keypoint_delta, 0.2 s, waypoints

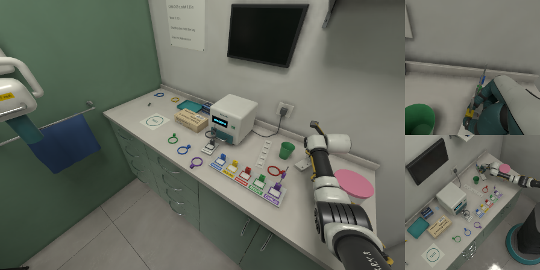R 530 573 567, -20 91 35, 86 -1 51, 1, tips 15 35 124, 16 58 125, 7 44 65, -10 41 58, -21 41 52. Base. Camera 669, 0 64 77, 100 0 0

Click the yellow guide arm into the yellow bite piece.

R500500500504500502496500498t501511497i502490497m500500498r500501498l500500499 B500500500
